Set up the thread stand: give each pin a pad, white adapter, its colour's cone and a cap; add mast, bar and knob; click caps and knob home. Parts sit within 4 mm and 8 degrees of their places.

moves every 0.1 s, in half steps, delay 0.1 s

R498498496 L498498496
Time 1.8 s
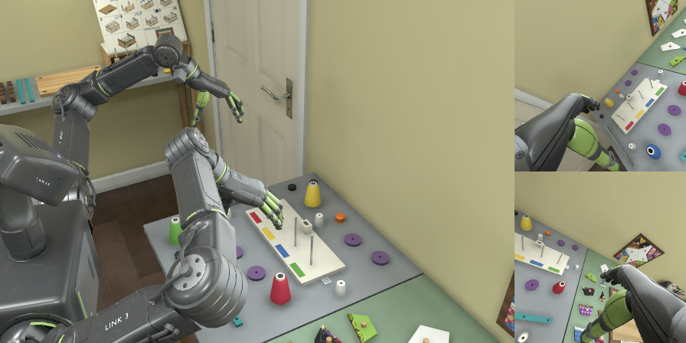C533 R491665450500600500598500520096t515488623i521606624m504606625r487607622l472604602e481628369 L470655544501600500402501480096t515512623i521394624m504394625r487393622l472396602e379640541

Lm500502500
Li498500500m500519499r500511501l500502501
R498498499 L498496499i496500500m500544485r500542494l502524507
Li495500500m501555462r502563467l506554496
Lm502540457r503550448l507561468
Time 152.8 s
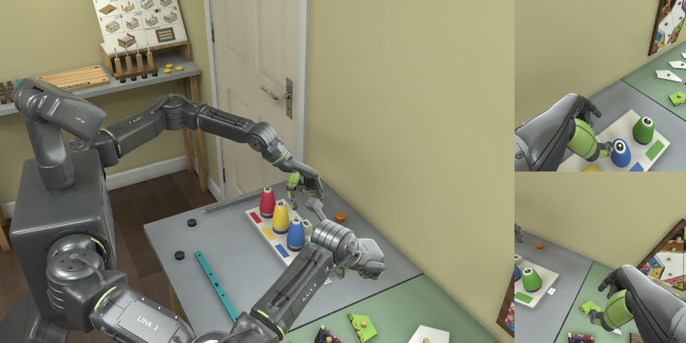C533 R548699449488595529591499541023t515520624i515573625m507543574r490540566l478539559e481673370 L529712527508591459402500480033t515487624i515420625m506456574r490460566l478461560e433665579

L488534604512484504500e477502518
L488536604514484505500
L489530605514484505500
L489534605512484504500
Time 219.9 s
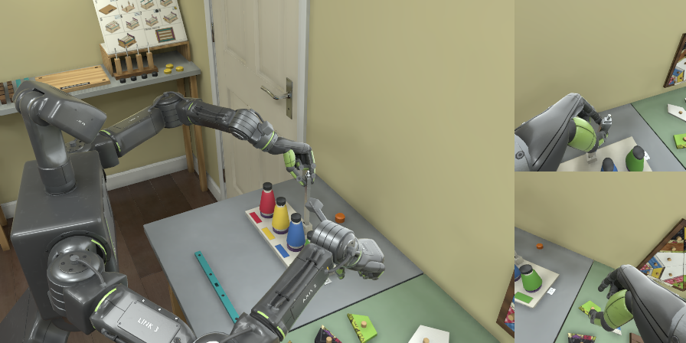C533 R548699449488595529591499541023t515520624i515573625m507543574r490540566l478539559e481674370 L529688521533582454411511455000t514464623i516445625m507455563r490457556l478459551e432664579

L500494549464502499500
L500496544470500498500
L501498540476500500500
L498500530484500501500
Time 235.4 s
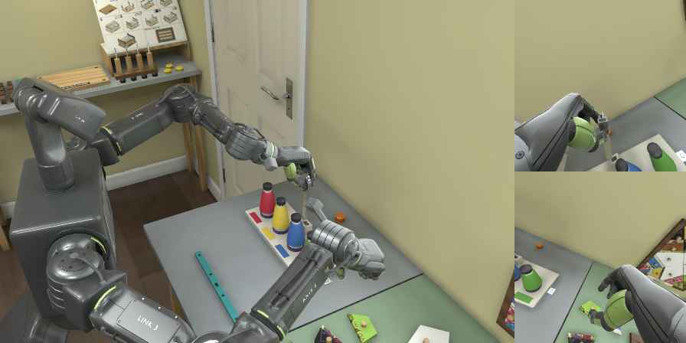C533 R548699449488595529591499541023t515520624i515573625m507543574r490540566l478539559e481673370 L528687514535593504416534458000t515464624i516445625m507455563r490457556l478459551e444652565

L510464500
L510466497
L507474497500502497500
L503484500
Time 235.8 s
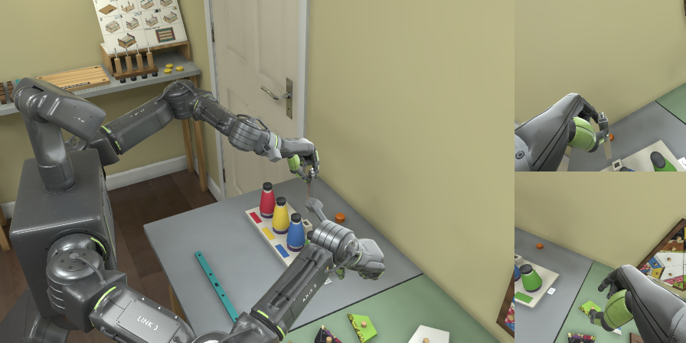C533 R548699449488595529591499541023t515520624i515573625m507543574r490540566l478539559e481673370 L531681514535593504416534458000t515464624i516445625m507455563r490457556l478459551e444648563

hold
hold
Lt502487495
hold
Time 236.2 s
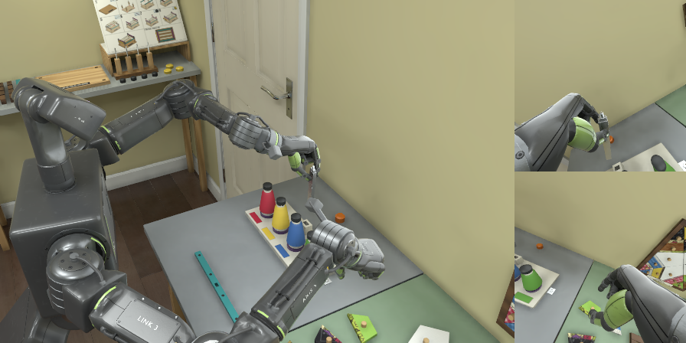C533 R548699449488595529591499541023t515520624i515573625m507543574r490540566l478539559e481673370 L531680514536593504416534459000t515464624i516445625m507455563r490457556l478459551e444648563

hold
hold
hold
hold
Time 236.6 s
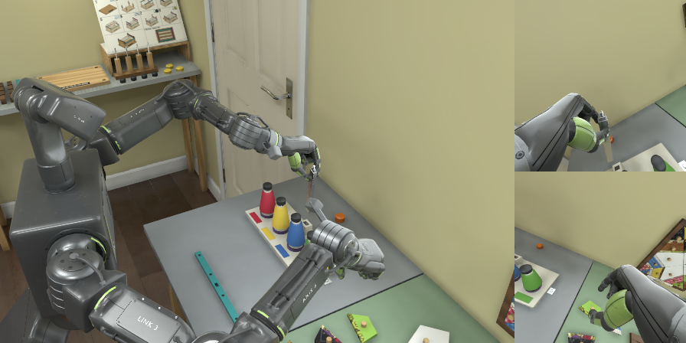C533 R548699449488595529591499541023t515520624i515573625m507543574r490540566l478539559e481673370 L531680514536593504416534459000t516464623i516445625m507455563r490457556l478459551e444648563

L493506503
L490516503500498500500
L490526503
L492526501
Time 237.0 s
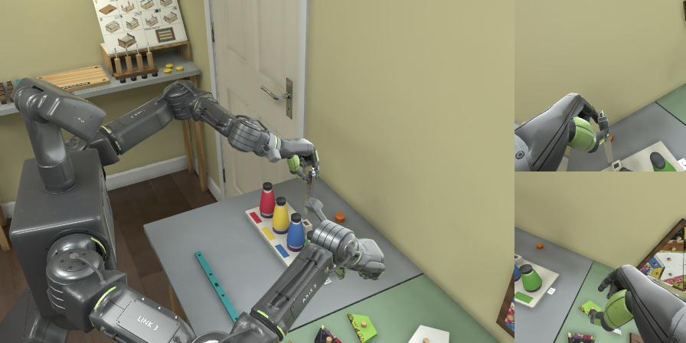C533 R548699449488595529591499541023t515520624i515573625m507543574r490540566l478539559e481673370 L530682514536593504416534458000t516464623i516444625m507455563r490457556l478459551e444649564

L493522503
L496514502
L497506500
hold
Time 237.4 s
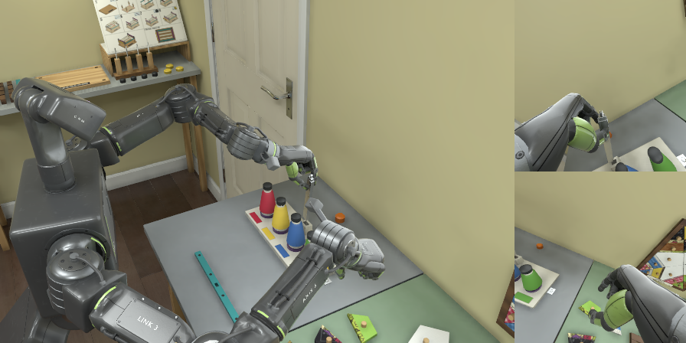C533 R548699449488595529591499541023t515520624i515573625m507543574r490540566l478539559e481673370 L530687514536593504416534458000t516464623i516444625m507455563r490457556l478459551e444652564

hold
hold
L496500502
L496504502502500501500
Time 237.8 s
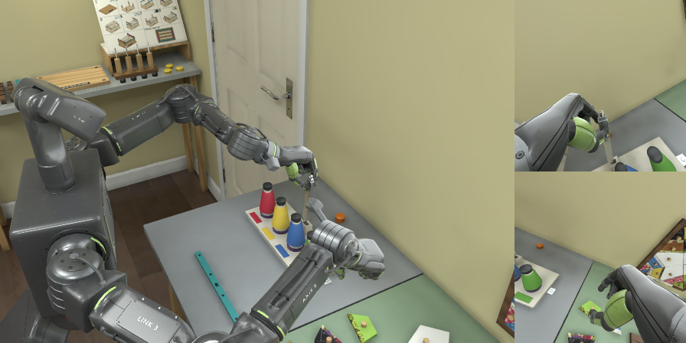C533 R548699449488595529591499541023t515520624i515573625m507543574r490540566l478539559e481673370 L530687514536593504416534458000t516464623i516444625m507455563r490457556l478459551e445652564

L496506502t500487496
L497506500
L497506500
L497506500e500498500
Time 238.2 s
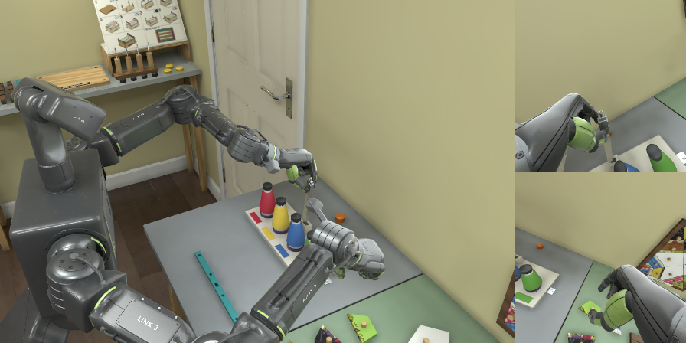C533 R548699449488595529591499541023t515520624i515573625m507543574r490540566l478539559e481673370 L530689514535593505416534458000t516464624i516445625m507455563r490457556l478459551e445652564

L497506500
L497504500
hold
L498500503
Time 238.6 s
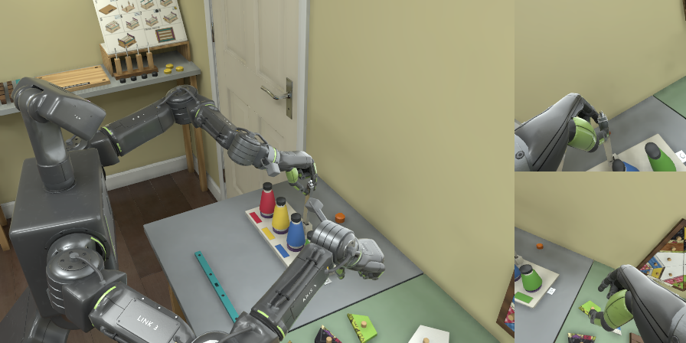C533 R548699449488595529591499541023t515520624i515573625m507543574r490540566l478539559e481672370 L530691514536593505416534458000t516464624i516445625m507455563r490457556l478459551e445653564

L498498503
hold
hold
L497484500
L496474502
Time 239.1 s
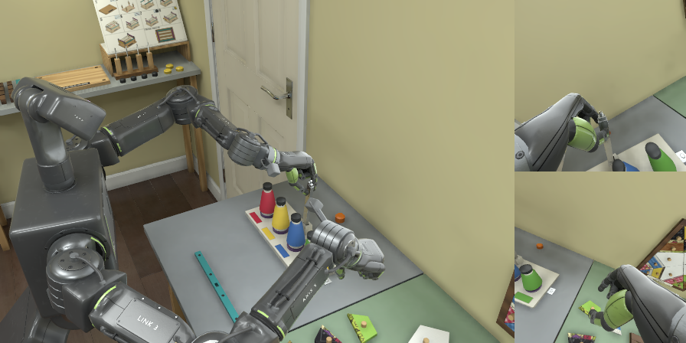C533 R548699449488595529591499541023t515520624i515573625m507543574r490540566l478539559e481672370 L530691514536593505416534458000t516464624i516445625m507455563r490457556l478459551e445653564

L496472502
L496476502
L500470503
L502464504
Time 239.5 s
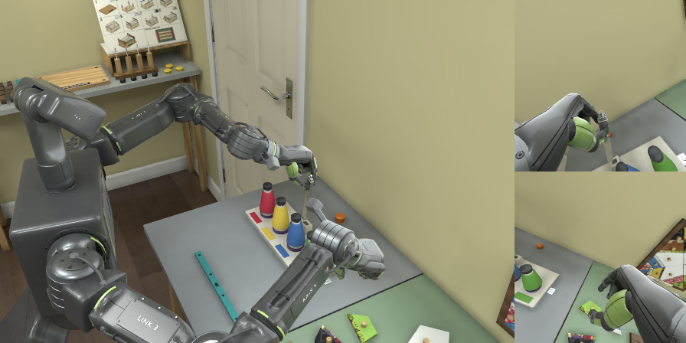C533 R548699449488595529591499541023t515520624i515573625m507543574r490540566l478539559e481672370 L530686514536593505416534458000t516464624i516445625m507455563r490457556l478459551e444651564

L500464503
L499470504
L498484503
L496494502498500499500
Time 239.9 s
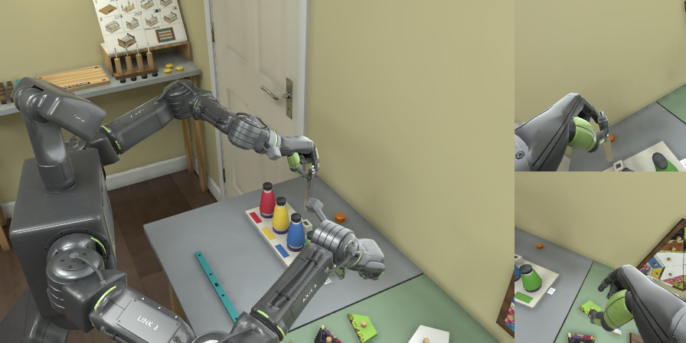C533 R548699449488595529591499541023t515520624i515573625m507543574r490540566l478539559e481672370 L531680515536593505416534458000t516464624i516445625m507455563r490457556l478459551e444648564

hold
hold
hold
hold
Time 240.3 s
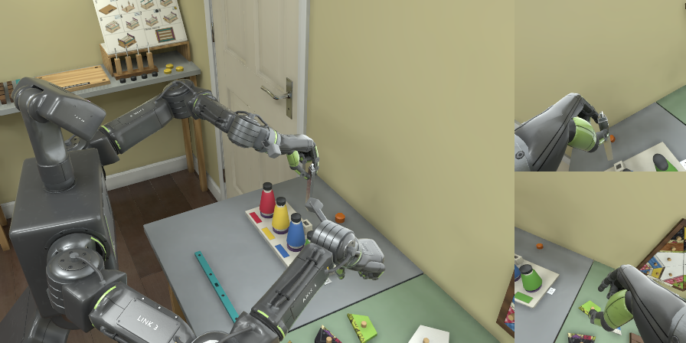C533 R548699449488595529591499541023t515520624i515573625m507543574r490540566l478539559e481672370 L530679515536593504416534458000t516464624i516445625m507455563r490457556l478459551e444648564

hold
hold
hold
L493508500e499500502
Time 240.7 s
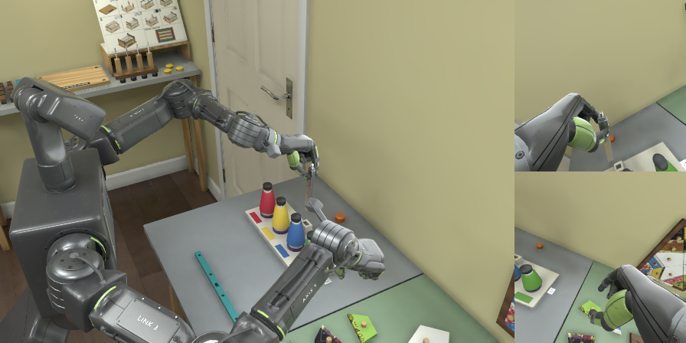C533 R548699449488595529591499541023t515520624i515573625m507543574r490540566l478539559e481672370 L530679515536593504416534458000t516464624i516445625m507455563r490457556l478459551e444648564

L488518499e498502503
L487526501
L490526500
L493524500
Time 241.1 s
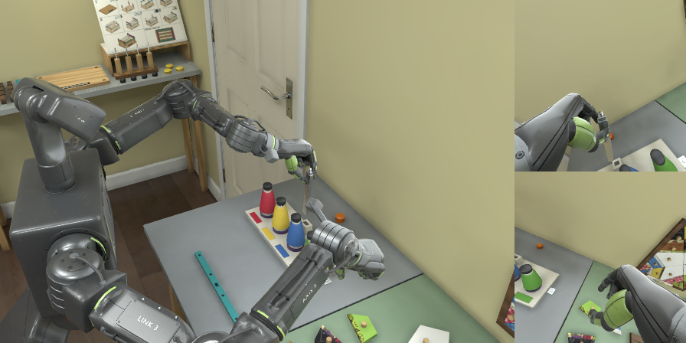C533 R548699449488595529591499541023t515520624i515573625m507543574r490540566l478539559e481673370 L529683514536593504416534458000t516464624i516445625m507455563r490457556l478459551e443649565

L494516501
L496508502t499487495
hold
hold
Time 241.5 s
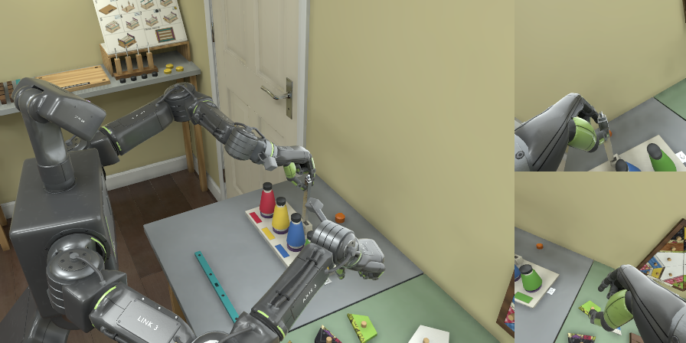C533 R548699449488595529591499541023t515520624i515573625m507543574r490540566l478539559e481673370 L528687514536593504416534458000t515464623i516444625m507455563r490457556l478459551e444651565

hold
L497498500
L497502500
L497506500
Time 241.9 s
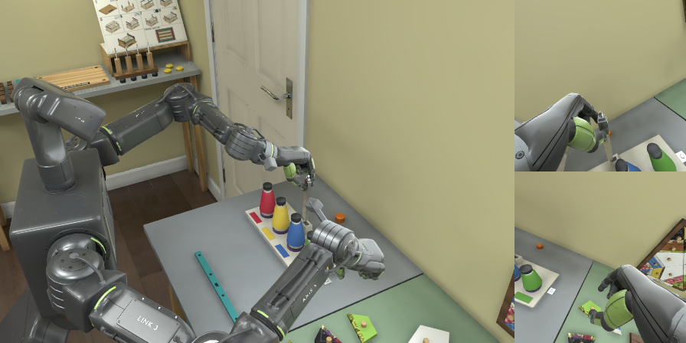C533 R548699449488595529591499541023t515520624i515573625m507543574r490540566l478539559e481673370 L528687514536593504416534458000t515464623i516444625m507455563r490457556l478459551e444651565

L496506502
L496506502
L498506503
L499506502
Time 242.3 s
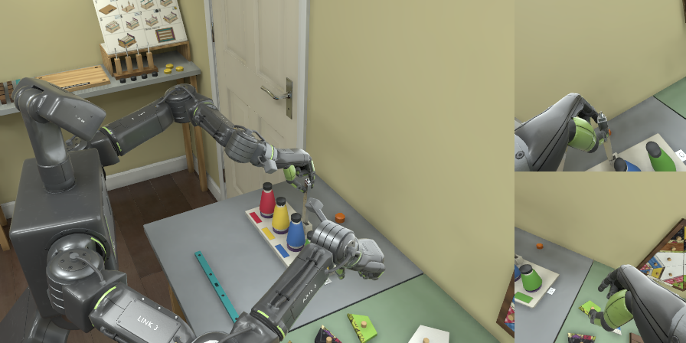C533 R548699449488595529591499541023t515520624i515573625m507543574r490540566l478539559e481673370 L528689514536593504416534458000t515464623i516444625m507455563r490457556l478459551e444652565

L497504500
L497502500
hold
hold
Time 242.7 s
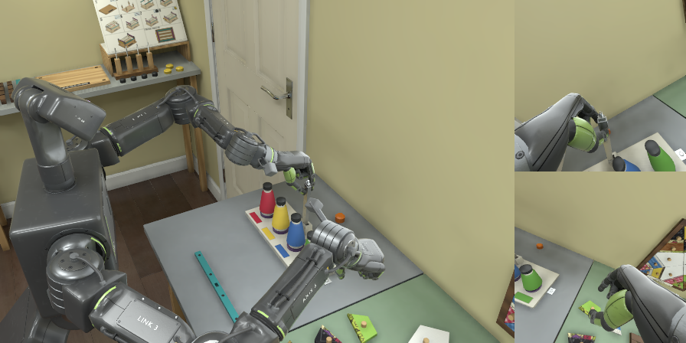C533 R548699449488595529591499541023t515520624i515573625m507543574r490540566l478539559e481673370 L528691514536593504416534458000t515464623i516444625m507455563r490457556l478459551e444653565

hold
L497484500
L497474500
L497472500
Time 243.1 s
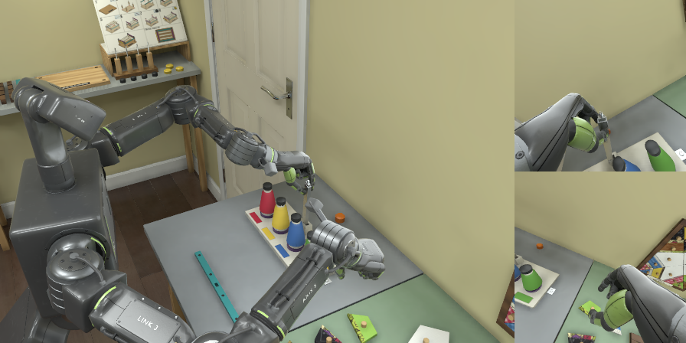C533 R548699449488595529591499541023t515520624i515573625m507543574r490540566l478539559e481673370 L528690514536593504416534458000t515464623i516444625m507455563r490457556l478459551e444653565

L499474502
L503470502e499482494
L509464501
L509466501
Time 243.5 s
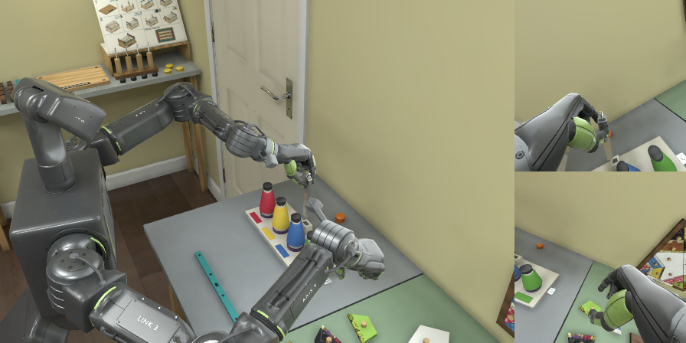C533 R548699449488595529591499541023t515520624i515573625m507543574r490540566l478539559e481673370 L529684514536593504416534458000t515464623i516444625m507455563r490457556l478459551e444650565

L506474499t501487496
L502484501
hold
hold
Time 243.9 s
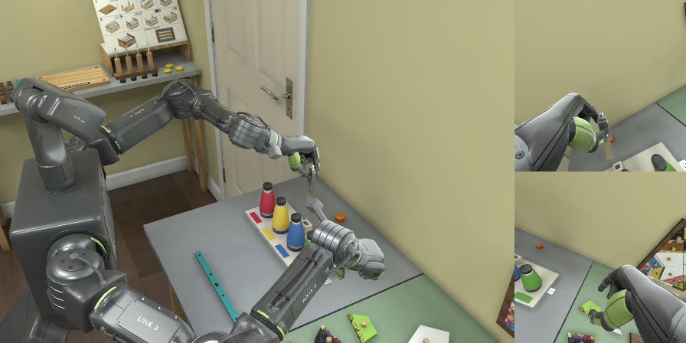C533 R548699449488595529591499541023t515520624i515573625m507543574r490540566l478539559e481673370 L531679514536593504416534458000t515464623i516444625m507455563r490457556l478459551e444648563

hold
hold
hold
hold
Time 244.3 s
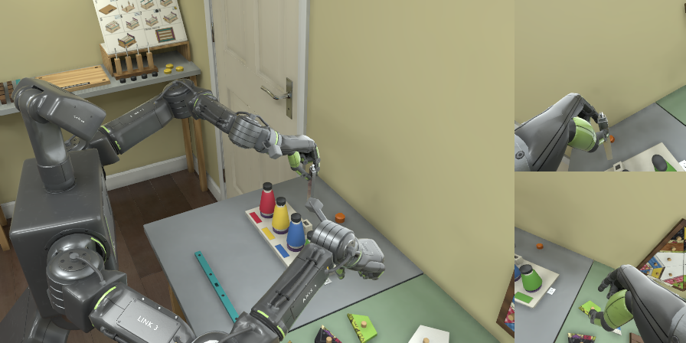C533 R548699449488595529591499541023t515520624i515573625m507543574r490540566l478539559e481673370 L531679514536593504416534458000t515464624i516444625m507455563r490457556l478459551e444648563

hold
hold
L493508503
L490518503502502501500
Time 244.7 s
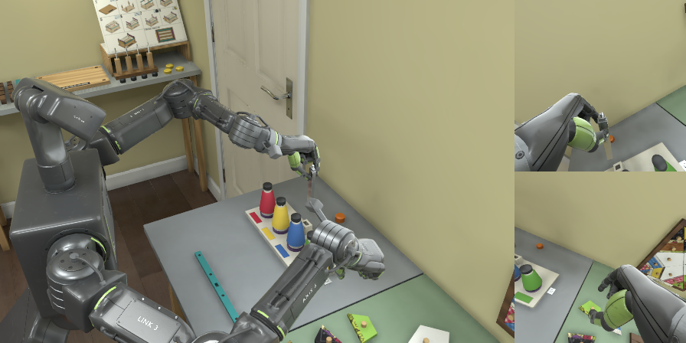C533 R548699449488595529591499541023t515520624i515573625m507543574r490540566l478539559e481673370 L531679514536593504416534458000t515464624i516444625m507455563r490457556l478459551e444648563

L490526503
L493528503
L493524503
L494516501
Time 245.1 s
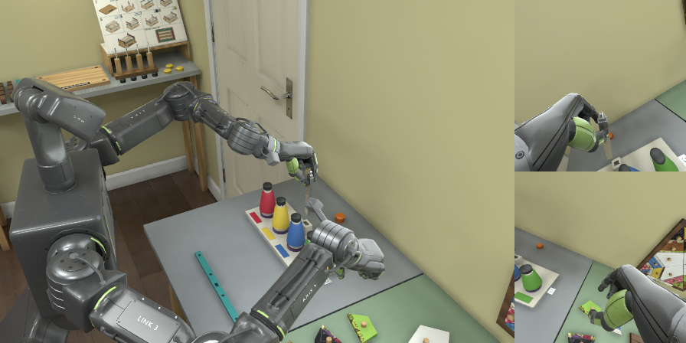C533 R548699449488595529591499541023t515520624i515573625m507543574r490540566l478539559e481673370 L530685515535593504415534459000t515464624i516444625m507455563r490457556l478459551e444650565

hold
L499500502
hold
hold
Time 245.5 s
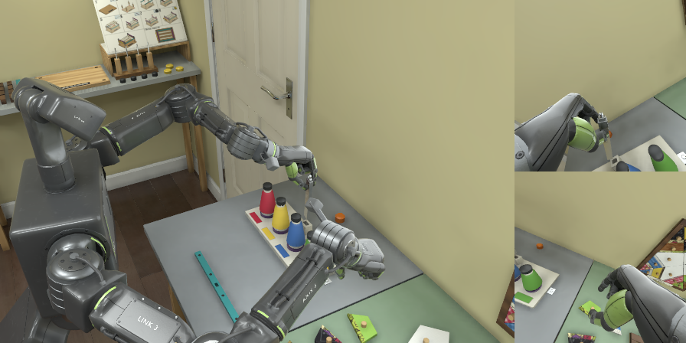C533 R548699449488595529591499541023t515520624i515573625m507543574r490540566l478539559e481673370 L530687515535593504415534459000t515464624i516444625m507455563r490457556l478459551e444652565

hold
L496500502
L496504502
L496508502e501500498
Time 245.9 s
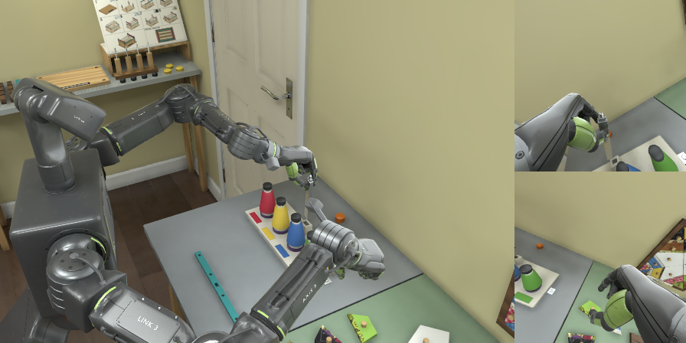C533 R548699449488595529591499541023t515520624i515573625m507543574r490540566l478539559e481673370 L530688515535593504415534459000t515464624i516444625m507455563r490457556l478459551e444652565

L497508500e501500498
L497506500500498497500e501500498
L497506500e503506500
L496504502500500500500e502508501
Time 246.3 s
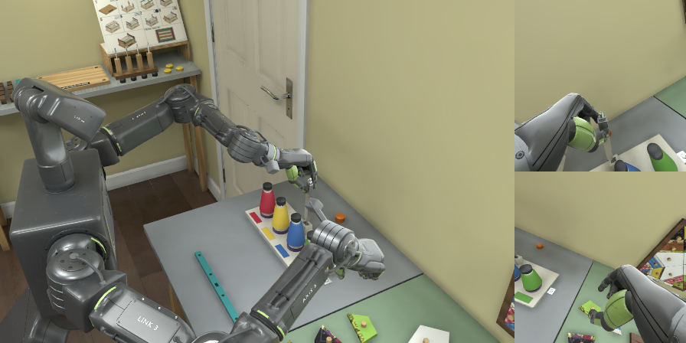C533 R548699449488595529591499541023t515520624i515573625m507543574r490540566l478539559e481673370 L530690515536593504416534458000t515464624i516444625m507455563r490457556l478459551e444652565

L496504502e500502500
Le501502498
hold
hold
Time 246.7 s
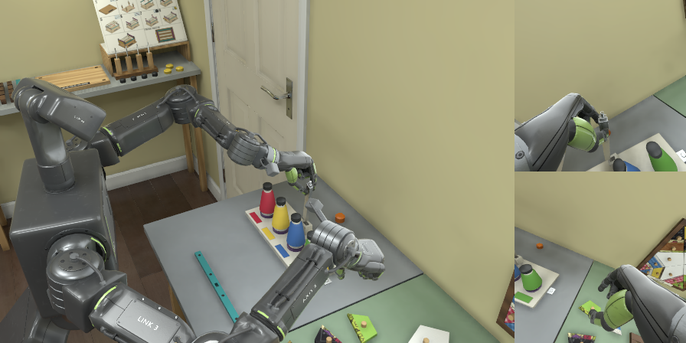C533 R548699449488595529591499541023t515520624i515573625m507543574r490540566l478539559e481672370 L530691515536593504416534458000t515464624i516444625m507455563r490457556l478459551e444653565

hold
L497486500t502487495
L496474502
L496470502
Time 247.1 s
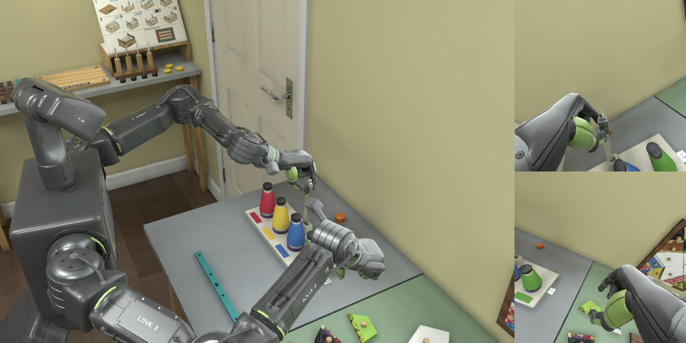C533 R548699449488595529591499541023t515520624i515573625m507543574r490540566l478539559e481673370 L530690514536593504416534458000t516464623i516444625m507455563r490457556l478459551e444653565

L499474502
L502470501
L503464500
L504464498
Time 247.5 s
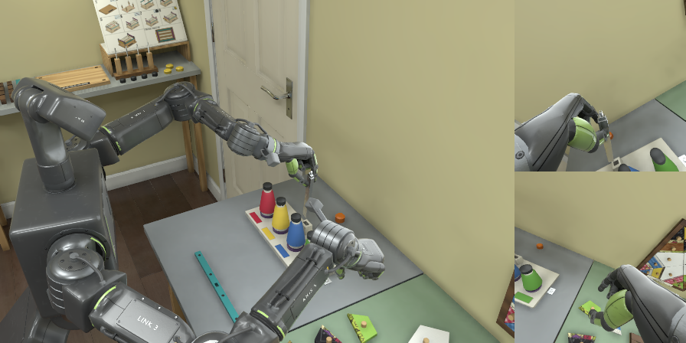C533 R548699449488595529591499541023t515520624i515573625m507543574r490540566l478539559e481673370 L530684515536593504416534458000t516464623i516444625m507455563r490457556l478459551e444650565

L503472500
L500484500
hold
hold
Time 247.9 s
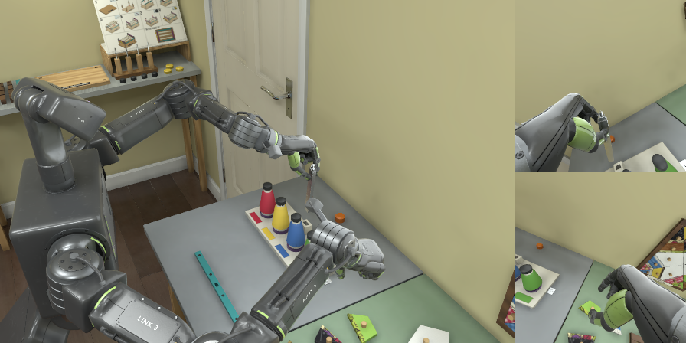C533 R548699449488595529591499541023t515520624i515573625m507543574r490540566l478539559e481673370 L531679514536593504416534458000t516464623i516444625m507455563r490457556l478459551e444648563

hold
hold
hold
hold
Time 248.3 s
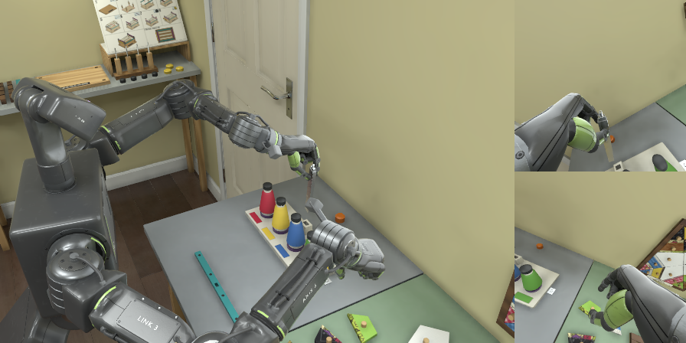C533 R548699449488595529591499541023t515520624i515573625m507543574r490540566l478539559e481673370 L531679514536593504416534458000t516464623i516444625m507455563r490457556l478459551e444648563

hold
hold
L494510505e498500503
L494522508
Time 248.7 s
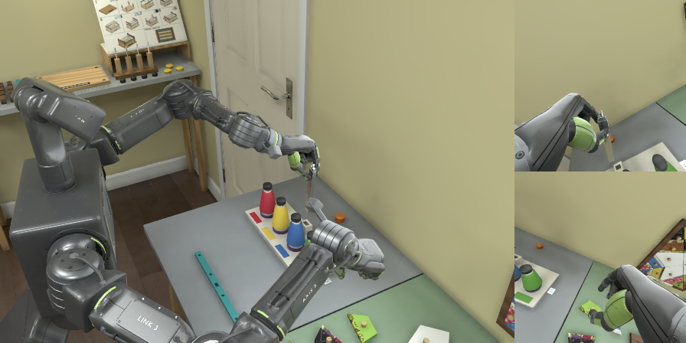C533 R548699449488595529591499541023t515520624i515573625m507543574r490540566l478539559e481672370 L531680514536593504416534458000t516464623i516444625m507455563r490457556l478459551e444648564

L494528508
L494532505
L495528504
L496518502
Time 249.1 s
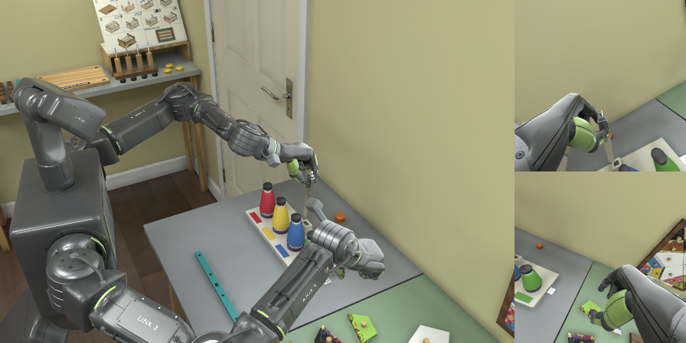C533 R548699449488595529591499541023t515520624i515573625m507543574r490540566l478539559e481672370 L530687515536593504416534458000t516464623i516444625m507455563r490457556l478459551e444650565

L496508502
hold
hold
hold
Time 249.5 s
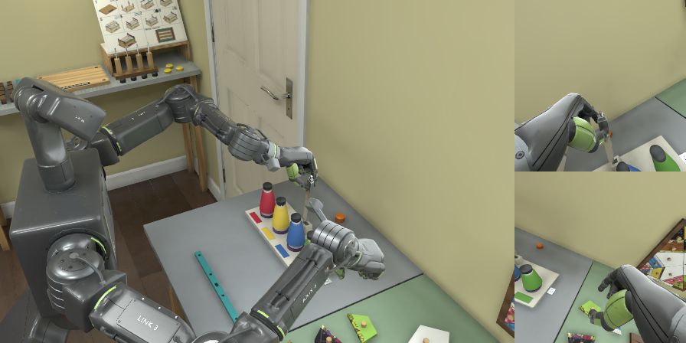C533 R548699449488595529591499541023t515520624i515573625m507543574r490540566l478539559e481672370 L530689516536593504416534458000t516464623i516444625m507455563r490457556l478459551e444652565

Lt500487496
hold
hold
L497498500
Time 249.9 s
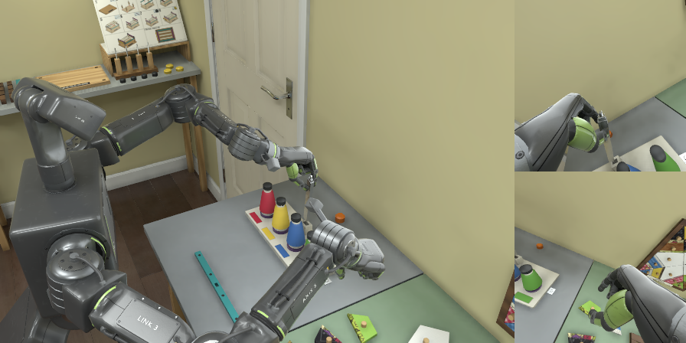C533 R548699449488595529591499541023t515520624i515573625m507543574r490540566l478539559e481672370 L530689516536593504416534458000t516464623i516444625m507455563r490457556l478459551e444652565

L497502500
L497506500
L497508500
L497506500
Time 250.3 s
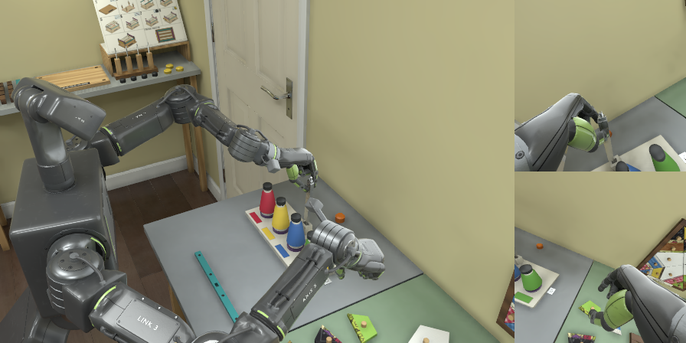C533 R548699449488595529591499541023t515520624i515573625m507543574r490540566l478539559e481672370 L530690515536593504416534458000t516464624i516444625m507455563r490457556l478459551e444653565

L496506502
L498506503
L498506503
L496496502
